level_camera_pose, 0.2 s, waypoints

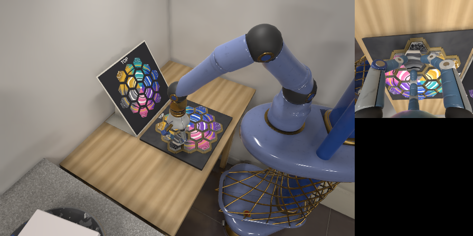R -4 810 633, 0 100 -1, -42 1 91, 34, tips 0 -24 146, 22 13 147, -23 13 147. Base. Camera 892, -1 74 67, 100 1 0
R499703408500600499458501591034t500500500i500500500m500500500 B500500500

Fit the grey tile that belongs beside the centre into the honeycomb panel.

R502703417501600500453500588019t500511495i486492493m515492493
